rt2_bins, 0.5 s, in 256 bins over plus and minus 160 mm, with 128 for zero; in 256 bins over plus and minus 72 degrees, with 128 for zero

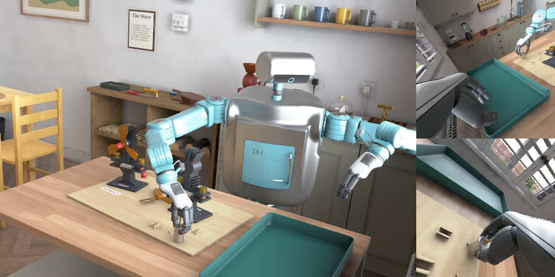R 680 -177 60, 0 0 -100, 58 82 0, 25, tips 15 28 124, 21 67 125, 4 68 125. L 500 282 193, -11 -33 -94, -95 30 0, 32, tips 15 -23 125, 21 -70 126, 4 -70 125. Base. Camera 1828 195 707, -93 -25 -29, -28 96 7

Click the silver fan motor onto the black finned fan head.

0 128 128 144 128 128 128 229 128 130 127 127 125 127 128 127 127 128 128 128 128 128 128 170 128 128 128 128 128 128 128 128 128 128 128 128
